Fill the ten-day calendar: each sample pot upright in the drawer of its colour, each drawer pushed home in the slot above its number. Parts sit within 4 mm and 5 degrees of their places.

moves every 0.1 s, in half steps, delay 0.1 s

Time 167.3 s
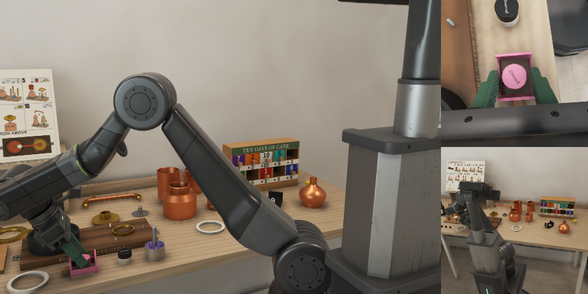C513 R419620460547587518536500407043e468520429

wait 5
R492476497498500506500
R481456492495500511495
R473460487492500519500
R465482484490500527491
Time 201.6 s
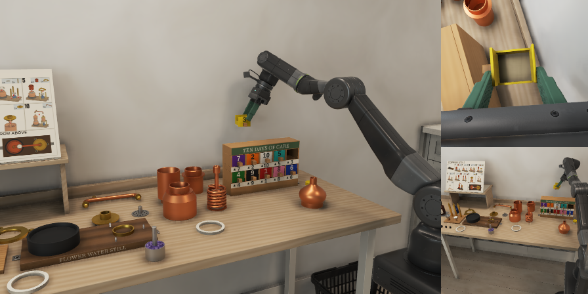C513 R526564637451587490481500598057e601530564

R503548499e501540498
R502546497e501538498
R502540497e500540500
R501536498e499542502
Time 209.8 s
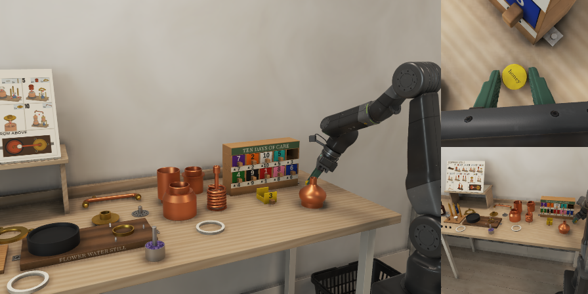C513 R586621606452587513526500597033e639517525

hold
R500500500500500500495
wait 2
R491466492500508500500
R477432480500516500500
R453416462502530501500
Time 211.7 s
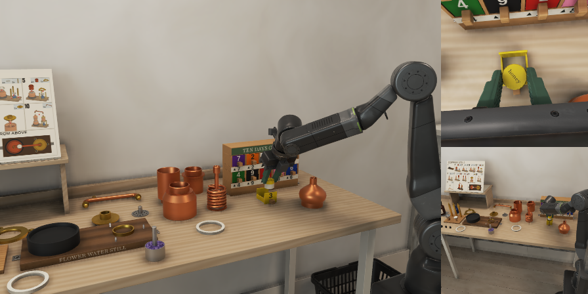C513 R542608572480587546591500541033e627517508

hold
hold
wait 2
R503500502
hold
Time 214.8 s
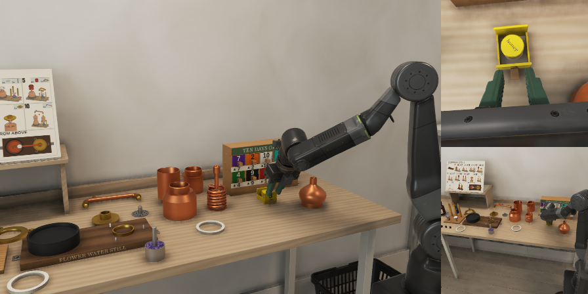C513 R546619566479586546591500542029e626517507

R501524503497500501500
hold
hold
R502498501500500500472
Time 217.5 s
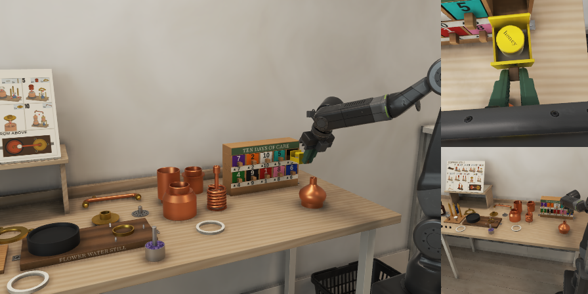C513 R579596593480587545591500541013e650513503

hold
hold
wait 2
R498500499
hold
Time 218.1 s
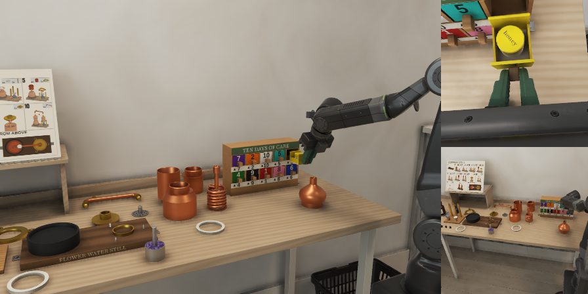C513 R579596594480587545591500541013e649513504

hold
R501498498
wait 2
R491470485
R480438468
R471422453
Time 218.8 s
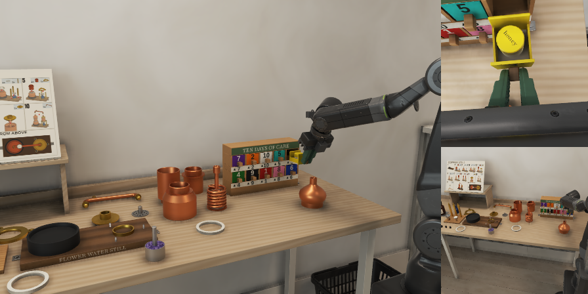C513 R578594593480587545591500541013e650513503

R465424444
R457438431
R453462422
R452504423
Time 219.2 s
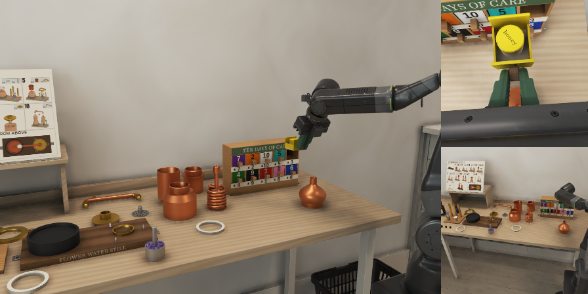C513 R571579580480587546591500541013e655513499

R456544428499500502500
R463574443
R474590456
R480600468
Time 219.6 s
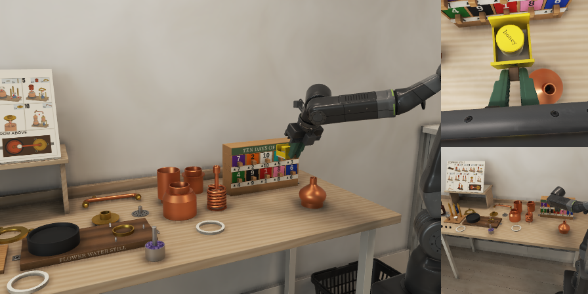C513 R561586565480587546591500541013e653513500

R483602475
R485602478
R489598481
R493582486
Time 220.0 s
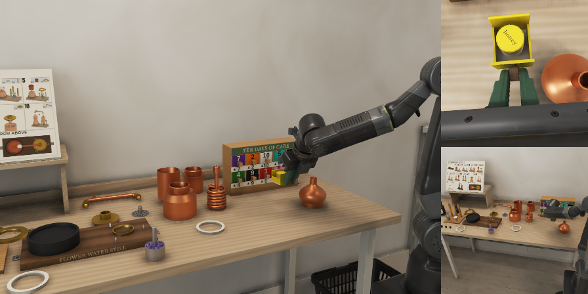C513 R557608559480587546591500541013e644514502

R498562492
R501534498
hold
hold
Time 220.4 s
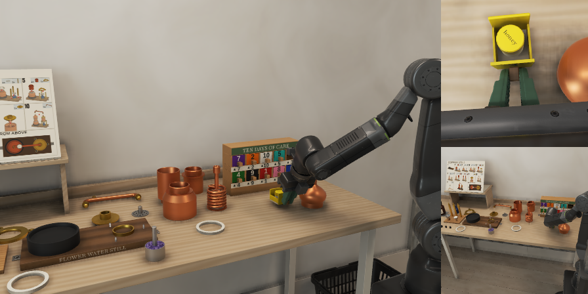C513 R556622557479587545591500541013e635515504

hold
R501498498
R501500498
R502510501
R502520501500498500514
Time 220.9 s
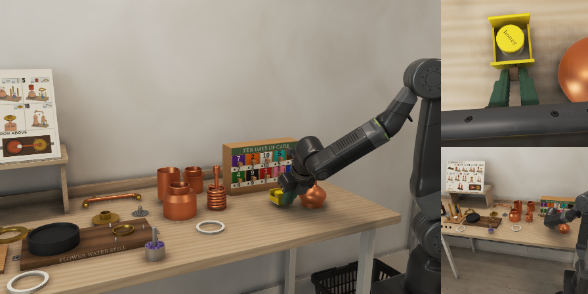C513 R556622557479587545591500541013e635515504

R503516499
hold
hold
hold
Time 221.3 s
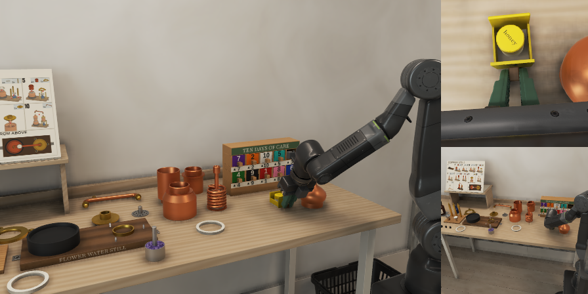C513 R556624557479586546591500542013e633515504

hold
hold
hold
R500470500500500500503
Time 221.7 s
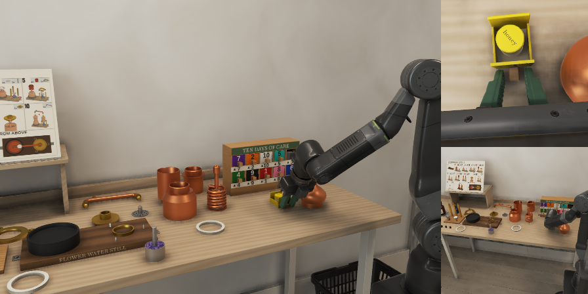C513 R556625557479587545591500542027e633515504

R495442497500500500509
R470440480
R449456469500502500500
R474478478
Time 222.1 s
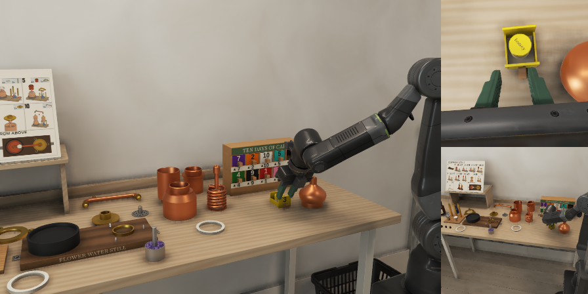C513 R552614555479587545591500542036e637515503

R515494495
R541500510
R544502517
R530502513
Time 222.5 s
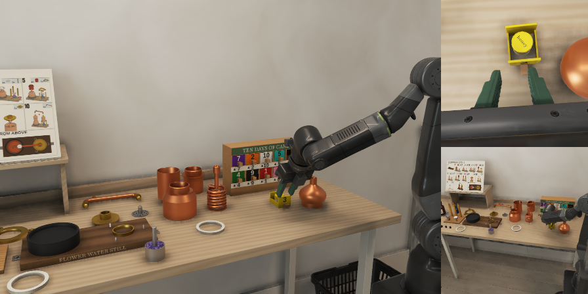C513 R555613554480587545591500541036e639514502

R511500505
hold
hold
R488496526500500500506
R477494550502500501510
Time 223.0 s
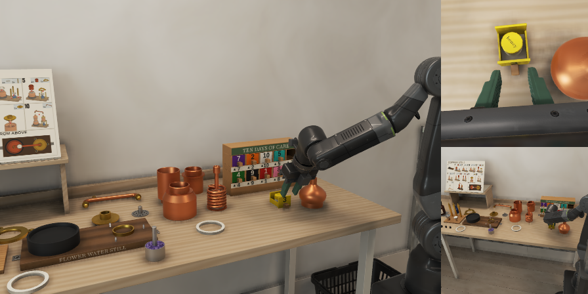C513 R557613555479587545591500541036e642514502

R475510556
R479528546500502500500
R486534532
R495532516
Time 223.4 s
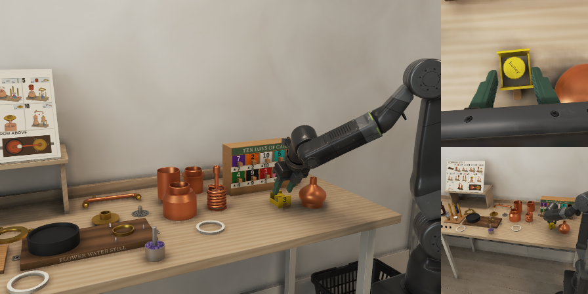C513 R552616565480587546591500540046e633515505

R499518504
R500506500
hold
R503498499500500500482
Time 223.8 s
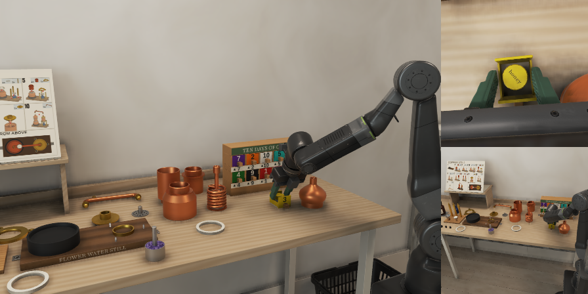C513 R551620567480587546592500540046e629516507

hold
hold
hold
hold
hold
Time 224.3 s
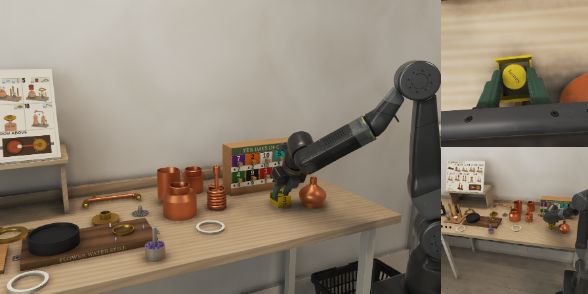C513 R551620567480587546592500540033e630516507

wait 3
R500496500
R503494499
R504496498
R504500498
R503502499500500500510
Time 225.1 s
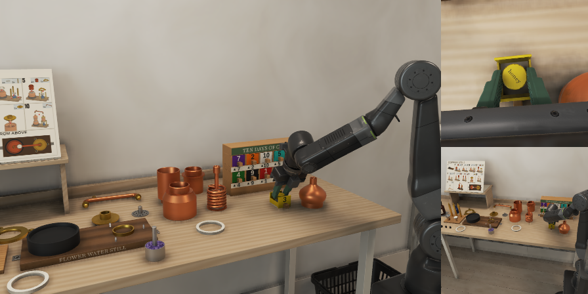C513 R552619567480587546592500540033e630516507

hold
hold
hold
hold
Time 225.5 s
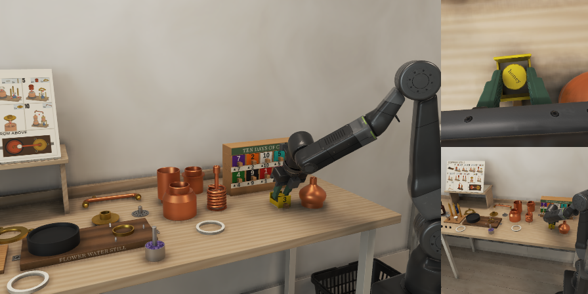C513 R552620567480587546592500540040e630516507

hold
hold
R501500498
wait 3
R507472490
R513452477500498500493
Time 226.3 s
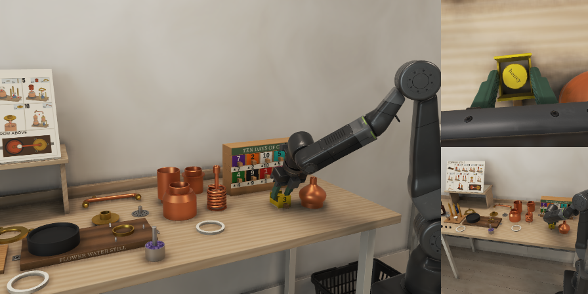C513 R552620567480587546592500540043e630516507

R520460458
R525492447500500500488
R519526460
R509552482500500500491
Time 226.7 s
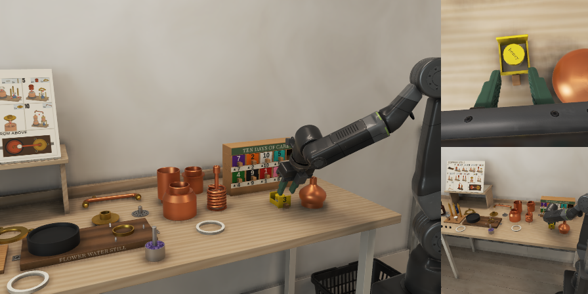C513 R556614558479586546591500541031e639514503

R501556498
R501546503
R501524503
hold
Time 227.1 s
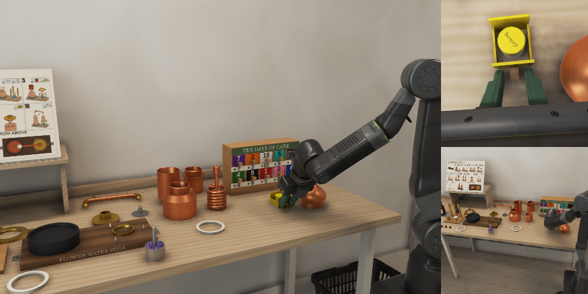C513 R556625557480587546591500541028e634515504

hold
R502498501500500500472
hold
hold
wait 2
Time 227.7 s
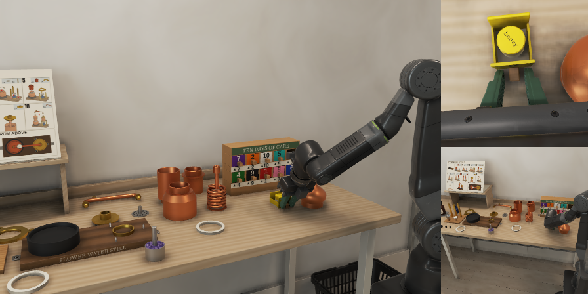C513 R556625557480587546591500541013e633515504

hold
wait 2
R502462501
R504422505
R511398509
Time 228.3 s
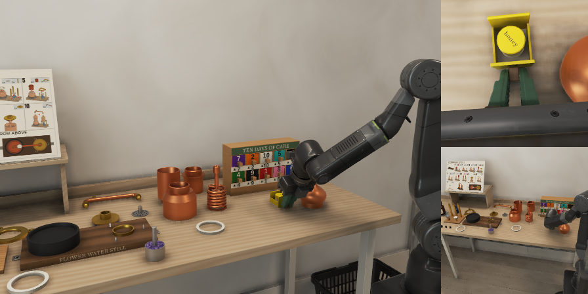C513 R556622557480587546591500541013e635515504

R516394520
R530408541
R547430564
R560460580
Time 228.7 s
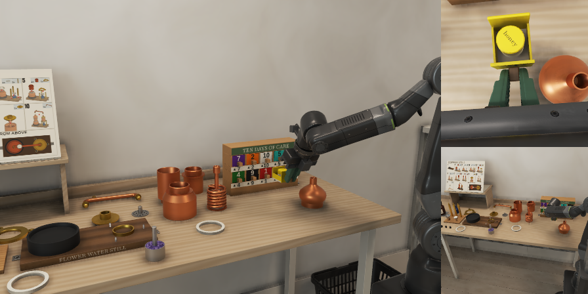C513 R560601562479587545591500541013e648513501

R564484588
R567498592
R562500591
R544502582
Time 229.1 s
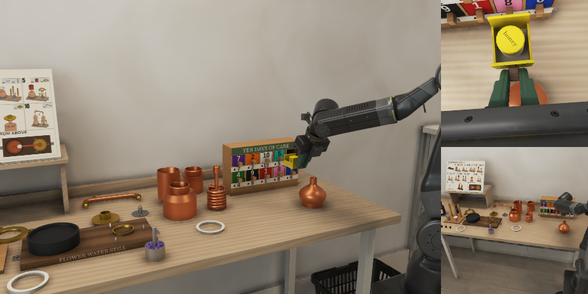C513 R574596582479587545591500541013e652513501

R521504566
R506504538
hold
hold
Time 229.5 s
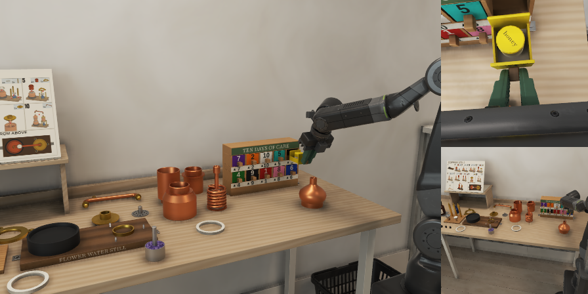C513 R579596594480587545591500541013e649514504

hold
R497502508
R493502517
R490502522
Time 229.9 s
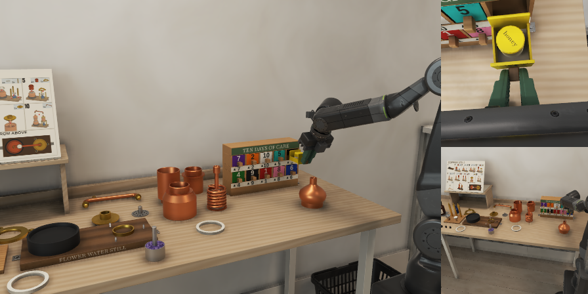C513 R578596594480587546591500541013e648514504

R490498522
R489498524
R491500525
R490500527
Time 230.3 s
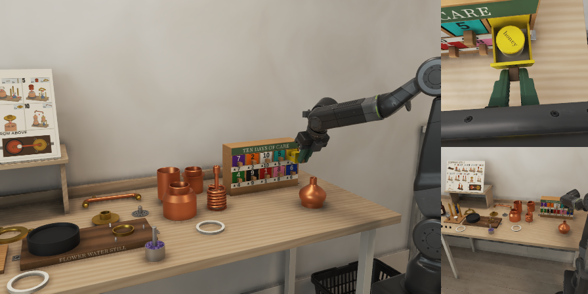C513 R576597599480587546591500541013e644514507

R489500528
R487500530
R487500530
R487500530502500501500
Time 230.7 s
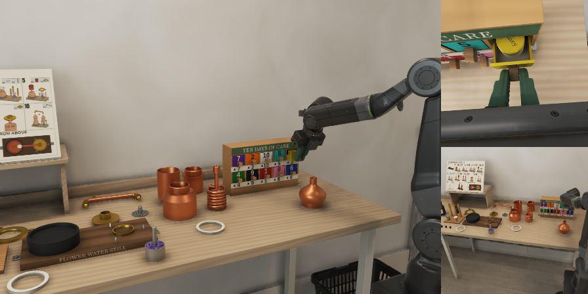C513 R574597605480587546591500541013e640515511

R486500529
R489500524
R492500519500500500511
hold
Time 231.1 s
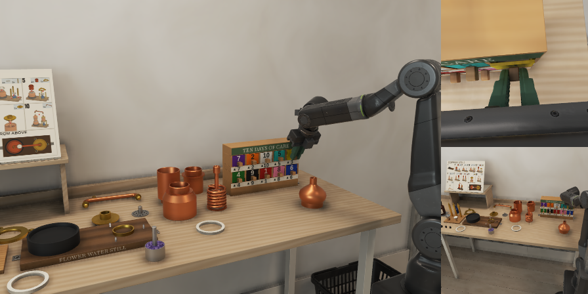C513 R571597610480586546591500541013e637516515

hold
hold
R500498500
hold
hold
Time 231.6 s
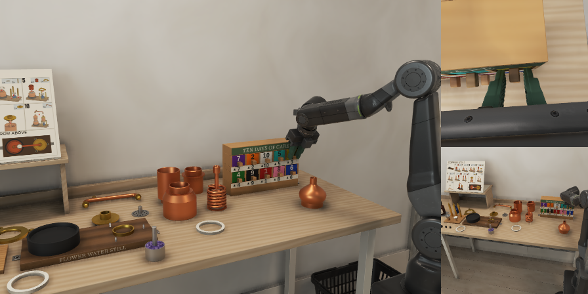C513 R570597612480586546591500541024e636516516

hold
R511492476500500500522
R521484454500500500540
R526472445500500500540
R524464449500500500540
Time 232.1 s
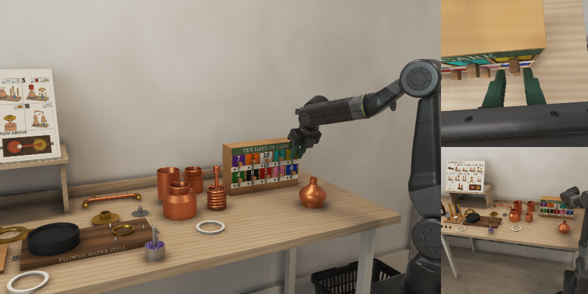C513 R572595607480586546591500541027e639515512

R524450449500500500531
R524442449
R521444454
R517454463
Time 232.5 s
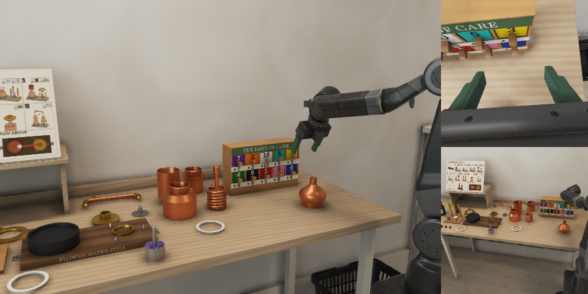C513 R577585596480586546591500541080e650513503

R511474479
hold
R500500500
hold
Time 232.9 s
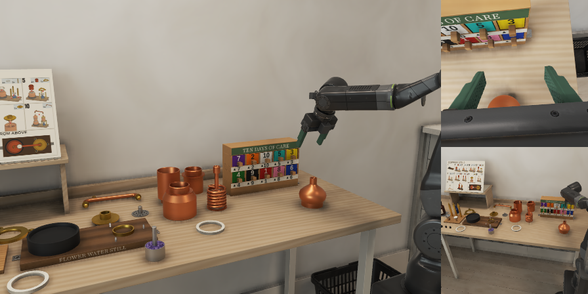C513 R580579591479586546591500541080e655513499

hold
hold
hold
hold
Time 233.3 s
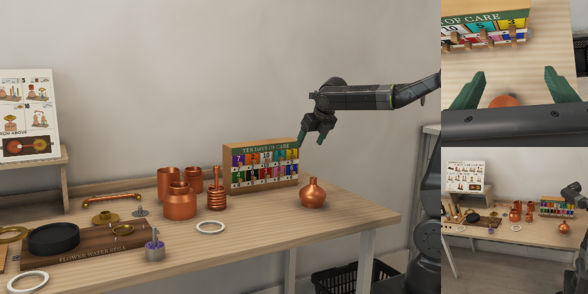C513 R580579591480586546591500541080e655513499

hold
hold
hold
hold
